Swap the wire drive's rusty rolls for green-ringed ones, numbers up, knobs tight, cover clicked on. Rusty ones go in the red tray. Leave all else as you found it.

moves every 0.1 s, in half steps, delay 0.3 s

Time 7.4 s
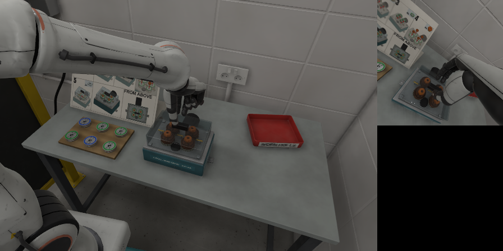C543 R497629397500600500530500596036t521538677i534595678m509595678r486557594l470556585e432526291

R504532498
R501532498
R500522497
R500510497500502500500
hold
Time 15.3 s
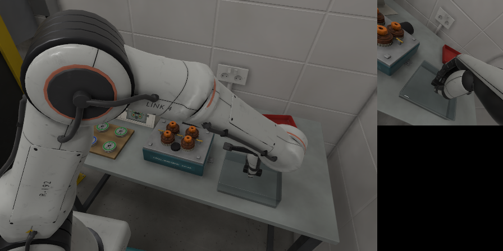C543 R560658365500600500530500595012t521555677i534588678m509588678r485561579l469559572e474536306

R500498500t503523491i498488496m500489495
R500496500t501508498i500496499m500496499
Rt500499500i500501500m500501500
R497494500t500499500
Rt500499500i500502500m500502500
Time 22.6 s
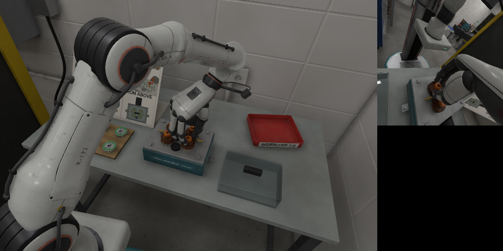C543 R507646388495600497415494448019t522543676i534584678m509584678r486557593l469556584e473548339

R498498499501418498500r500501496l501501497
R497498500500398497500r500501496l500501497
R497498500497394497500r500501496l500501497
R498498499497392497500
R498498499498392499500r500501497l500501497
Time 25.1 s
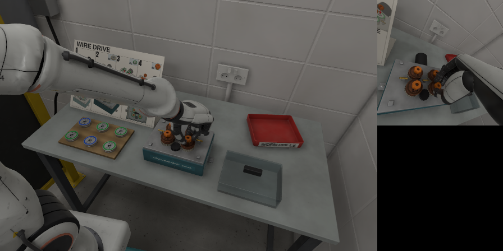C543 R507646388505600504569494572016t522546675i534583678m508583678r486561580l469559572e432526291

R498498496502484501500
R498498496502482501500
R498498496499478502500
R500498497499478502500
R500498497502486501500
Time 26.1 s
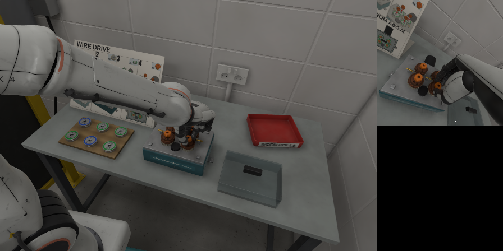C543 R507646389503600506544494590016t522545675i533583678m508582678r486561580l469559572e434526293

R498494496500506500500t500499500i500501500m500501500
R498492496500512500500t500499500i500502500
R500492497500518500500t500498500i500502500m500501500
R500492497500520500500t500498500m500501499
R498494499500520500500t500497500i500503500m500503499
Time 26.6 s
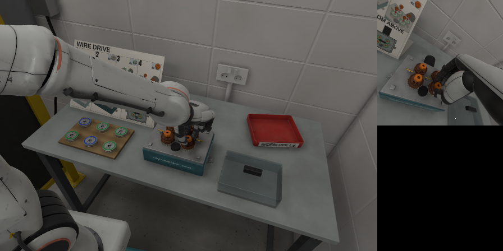C543 R507645388503600505547494588019t522544676i534585679m508585679r486561580l469559572e433526293

R498494499500518500500t500499500
R500496500500518500500t500501500r500500501l500500501
R502496501500518500500t500501500i500504499m500504500r500500504l500500504
R500498500500518500500i500503499r500497508l500499505
R500498500500518500500t500499501r500498505l501497507
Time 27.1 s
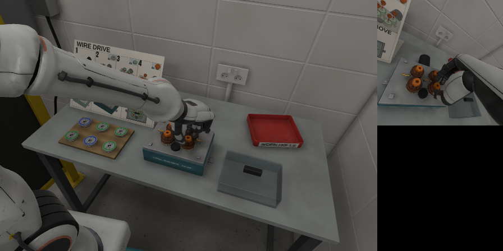C543 R506644388504600505562494578025t522541676i534589679m508588678r486561580l469559572e431526290

R498498499498522499500r500497508l501498504
R500498500498526499500r500498507l500500502
R500498500500532500500r500498505l501498504
R500500500500536500500r500500503l501498504
R500500500498550499500
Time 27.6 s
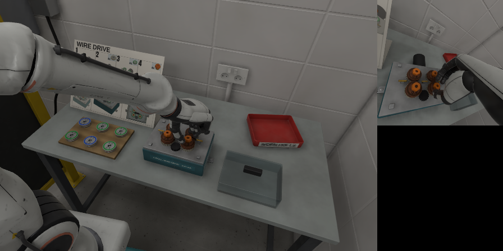C543 R506643388505600504576494565029t522541676i534592678m508591678r486558589l469557580e431526289

R502500501498568499500l500500502
R500498503498578499500
R499500502497586500500
R499502502497590500500l501500500
R499504502497596500500
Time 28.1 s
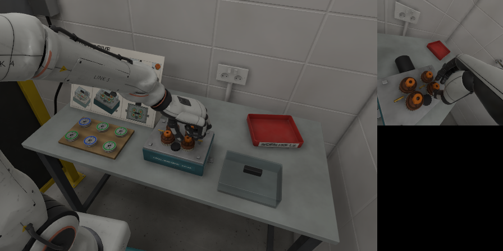C543 R507643388506600502598493521029t521541677i534592678m508591678r486557594l469555584e435526294

R499504502497602503500
R499504502497606503500
R500504500497610503500
R500504500499610504500
R500504497499610504500
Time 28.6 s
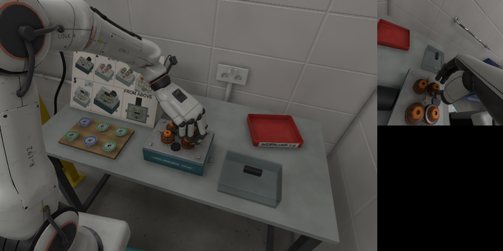C543 R507643388506600498576494435029t521541677i534592678m508591678r486557594l470555584e443530319

R500504497499610504500
R500504497502610504500
R500502497502610504500
R500502497502610504500
R501508498503608503500
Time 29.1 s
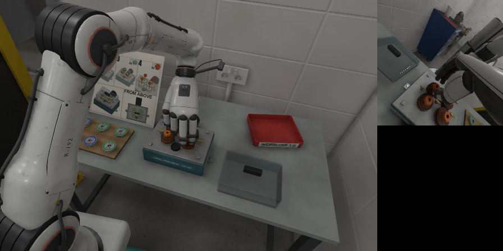C543 R507643388501600494481494402029t521541677i534592678m508591678r486557594l470555584e459543341

R501512498506600502500
R498508499506568502500
R498500499506528502500
hold
hold
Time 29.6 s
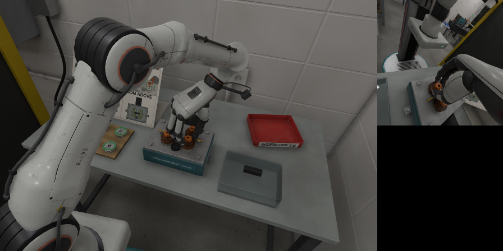C543 R507646388496600496408495462029t522541677i534592678m508591678r486557594l470555584e473548338

Rt500502500m501499500
Rt500505500i500496500m501496500
hold
Rt500501500i500496500m500495500
Rt500499500i500496500m500495500
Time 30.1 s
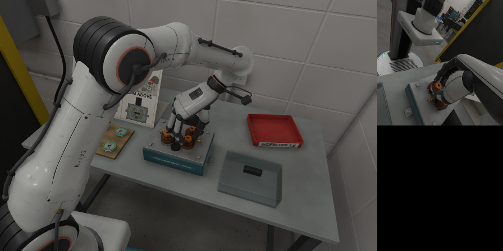C543 R507646388495600498406495467028t522542677i534592678m509591678r486557594l470555584e474547336

Ri500496500m500495500
Ri500496500m500501500
R498500499i500496500
Ri500495500
Rt500506498i499499499m499496499r500500499
Rt500510498i499498499m499494499r500500496l500501497
Rm500494498l501501496
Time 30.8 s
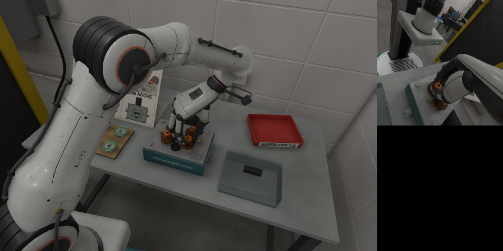C543 R507646388495600498406495467022t522543677i534584678m509587678r486557594l470555584e474547335

R498498499500496500500t501510498i499496499r500500496
R498498499500464500500m500495498r500500496l501501496
R498498499500422500500r500500496
R497498500498398499500t501511497i499495498r500500496l500501497
R497500500498392499500t500512497m500494498r500501496l500501497
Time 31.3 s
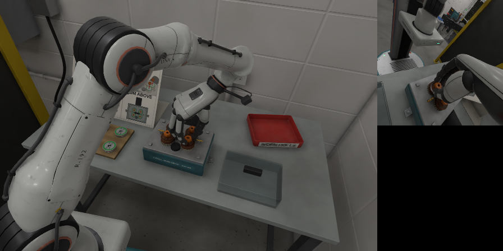C543 R507646388495600498408494462018t521545677i533584678m509585678r486557589l470556581e474547336

R496498499498390499500t500514496i499494498r500501496l500501497
R496498499497388497500t500513496r499501496l500501497
R497498497497388497500r499501497l500501497
R497498497497390497500t499513496r499501497
R497498497497390497500
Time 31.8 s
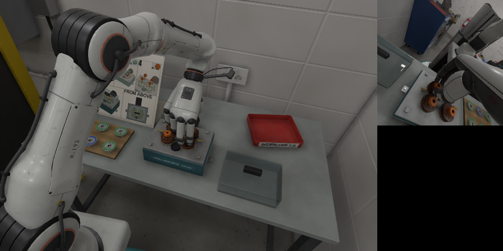C543 R507646388498600496469496405018t522545677i533584678m509584678r486558584l470558576e464546342

R497496497500390497500r500502499l500501499
R498496496501392498500
R498498496501394498500
R498498496501400498500
R498496496501408498500
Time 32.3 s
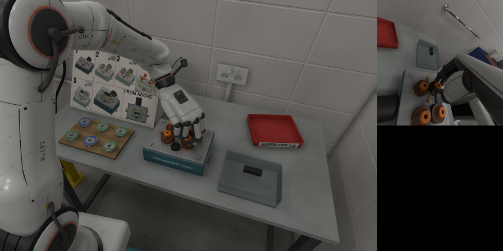C543 R507646389504600496576494435018t523545676i533584678m509584678r486560580l469559572e447533327

R498498496501414498500
R498498496503420500500
R498498496503426500500
R498498496503434500500
R498498496503450500500
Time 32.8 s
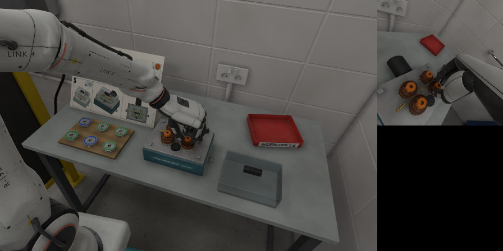C543 R507646389506600500598494519017t522545676i533584678m509584678r486560580l469560572e438526301

R498498496502462501500
R500498497502470501500t498512497m499493497r499501499
R500498497503476500500
R500498497503480500500
R500498497502484501500
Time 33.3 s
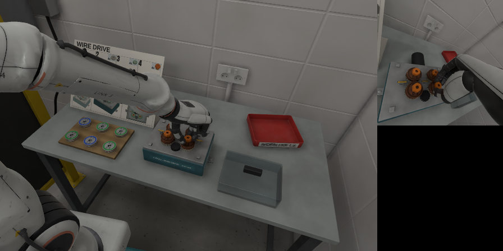C543 R507646388505600503576495565017t522546676i533584678m509585678r486560580l469560572e433526291

R500498497502484501500
R500498497502484501500
R501498498500484500500
R501498498500484500500
R500498497502482501500
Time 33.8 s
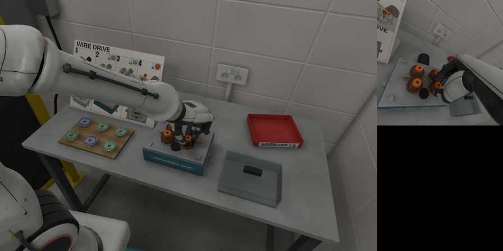C543 R506646388504600504563494578017t522546676i533585678m508585678r485561579l469560572e432526291

R500498497502480501500
R501498498502476501500
R501498498502470501500
R501498498500462500500
R501498498500452500500t497511497
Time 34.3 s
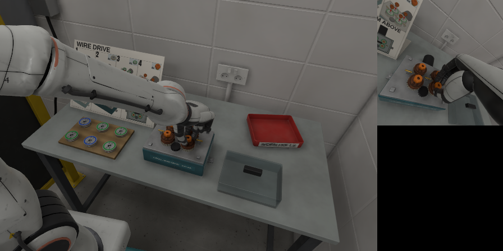C543 R506646388504600505548494588017t522546676i533585678m508585678r485561579l469560572e433526292

R501498498502444501500
R501498498500434503500
R503498500500420503500
R503498500500408503500
R503498500500402503500
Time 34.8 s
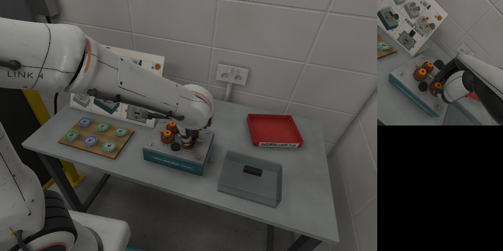C543 R506645388502600506506494600017t521546676i533584678m508585678r485561579l469560572e440526298

R503498500499398504500
R502498501496396505500
R502498501497400503500
R502498501497434503500
R502498501497474503500t500512497
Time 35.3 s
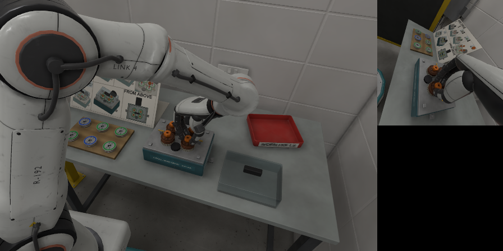C543 R507645388497600505424495565017t520545677i533584678m508585678r485561579l469560572e461532313

hold
hold
R500498500499502502500t500507498i500497499m500496498
R498496499499510502500t500501500i500499500m500499500
R498488499500540500500t500499500i500501500m500501500
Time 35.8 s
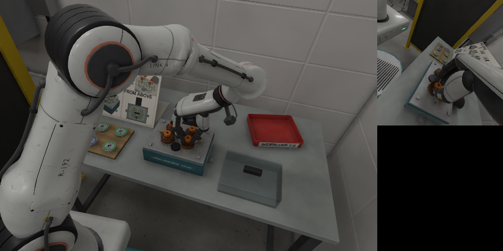C543 R507645388495600503405494530017t520545677i533584678m508585678r485561579l469560572e471539323

R498482499501572498500t500499500i500502500m500501500
R497484497501592498500t500498500i499502500m500502500
R497492497501602498500t500498500i500502500m500503500
R498496496503602497500t500497500i500505500m500505500r500499502l500499502
R497498495503598497500t501499500r500497509l501497507
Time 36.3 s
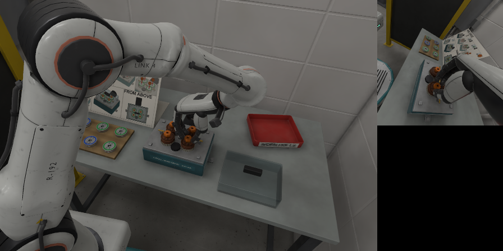C543 R507644388495600503423494563021t520544677i534585678m508586678r485561579l469560572e467535318

R495498496503590497500i500504500r500499507l501498505
R497498497501576496500r500499504l501498507
R497496497501566496500r500500503l500500504
R497498497501556496500r500501504l500500502
R498498499501546496500r500501504l501500502
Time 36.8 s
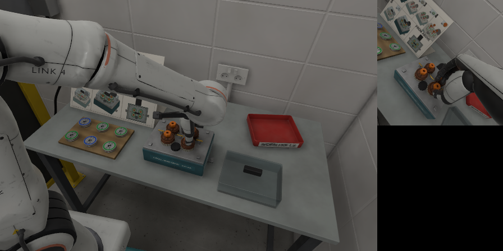C543 R507643388499600505502495600028t521541677i533591678m508591678r485559587l469557578e444527301

R497498500501536496500r500500503l501500502
R497498500500530497500
R500498500500526497500r500499502l501499502
R500498500500522497500
R499498502500520497500r500499501
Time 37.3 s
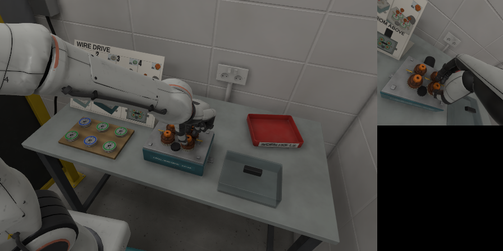C543 R506643388502600505547494588029t521541677i533591678m508591678r486559591l469557583e433526292

R499500502500518500500r500499501
R500500500500516500500
R498500499500518500500
R498498499500520500500
R500500500498520499500
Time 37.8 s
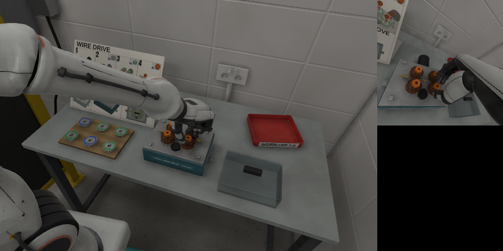C543 R507643388504600505564494577029t521541677i533591678m508591678r486558593l470556584e431526290

R500500500498522499500
R500500500500530500500
R500498500500536500500
R502498501498544499500
R502500501498562499500
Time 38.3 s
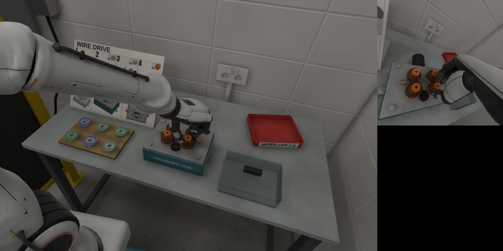C543 R506643388505600504578494563029t521541677i533591678m508591678r486557594l470556584e431526289

R502500501498576499500
R500500503498582499500
R499502502497588500500
R499504502497594500500
R499504502497602503500
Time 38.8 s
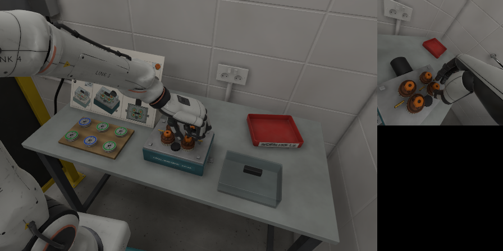C543 R507643388506600502599493511029t521541677i533591678m508591678r486557594l470556584e436526296

R498504499497606503500
R498504499497608503500
R500504500497610503500
R500504500499608504500
R500504500499608504500
